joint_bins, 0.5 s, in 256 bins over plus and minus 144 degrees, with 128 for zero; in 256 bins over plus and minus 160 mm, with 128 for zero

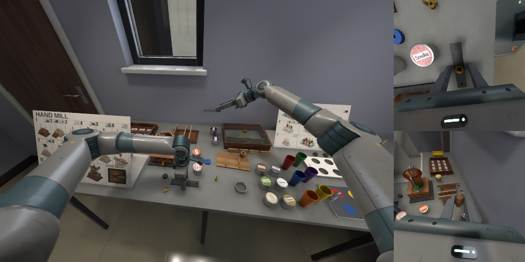R joints 84 26 -75 60 -66 54 -44, 854 -52 270, 32 76 -57, 92 -39 0, 27. L joints 75 32 -94 114 73 -84 -7, 508 109 12, 0 0 -100, -100 2 0, 54. Torso joints 703. Base. Camera 143 9 641, 78 8 -62, 10 -100 0

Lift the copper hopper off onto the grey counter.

128 128 128 128 128 128 128 0 134 129 132 131 136 124 129 107 128 128 128 128
